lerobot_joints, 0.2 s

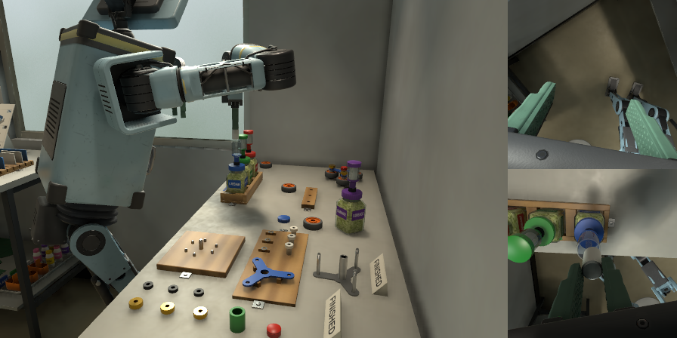R joints 116 29 -89 113 -80 92 -65, 396 -83 272, -1 0 -100, -51 -86 1, 22. L joints 105 77 -80 117 94 -97 41, 392 393 255, 1 0 -100, 1 -100 0, 80. Torso joints 476. Base. Camera -266 -1178 494, 54 80 -28, 83 -56 0
{"right_j1.pos": 115.9, "right_j2.pos": 28.7, "right_j3.pos": -88.9, "right_j4.pos": 112.8, "right_j5.pos": -80.0, "right_j6.pos": 92.0, "right_j7.pos": -65.1, "right_grip.pos": 20, "left_j1.pos": 105.3, "left_j2.pos": 76.9, "left_j3.pos": -79.7, "left_j4.pos": 117.4, "left_j5.pos": 93.6, "left_j6.pos": -97.4, "left_j7.pos": 41.3, "left_grip.pos": 73, "t1.pos": 476.2, "forward.pos": 0.0, "left.pos": 0.0, "turn_left.pos": 0.0}

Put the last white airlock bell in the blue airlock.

{"right_j1.pos": 115.5, "right_j2.pos": 28.1, "right_j3.pos": -89.1, "right_j4.pos": 112.5, "right_j5.pos": -80.6, "right_j6.pos": 91.5, "right_j7.pos": -64.9, "right_grip.pos": 16, "left_j1.pos": 105.3, "left_j2.pos": 76.9, "left_j3.pos": -79.8, "left_j4.pos": 117.4, "left_j5.pos": 93.7, "left_j6.pos": -97.4, "left_j7.pos": 41.2, "left_grip.pos": 73, "t1.pos": 476.2, "forward.pos": 0.0, "left.pos": 0.0, "turn_left.pos": 0.0}
